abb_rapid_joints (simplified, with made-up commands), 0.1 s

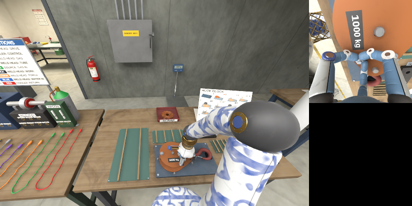R joints 34 16 32 137 -18 30 44, 368 -24 66, 1 0 -100, 85 -53 1, 11, tips 0 -13 131, 11 -2 130, -6 15 130. Torso joints 576. Base. Camera 28 152 743, 80 0 -60, -1 -100 0
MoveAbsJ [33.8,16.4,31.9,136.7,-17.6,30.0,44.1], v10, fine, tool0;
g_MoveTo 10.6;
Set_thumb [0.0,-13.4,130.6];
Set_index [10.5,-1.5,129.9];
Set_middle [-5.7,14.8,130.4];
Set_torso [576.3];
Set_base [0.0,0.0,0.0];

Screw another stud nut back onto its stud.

MoveAbsJ [33.5,16.0,30.5,136.8,-15.9,30.1,47.7], v60, fine, tool0;
g_MoveTo 0.1;
Set_thumb [0.5,1.1,120.0];
Set_index [-10.3,7.5,117.4];
Set_middle [0.8,-14.3,113.9];
Set_base [-0.1,-0.1,0.0];
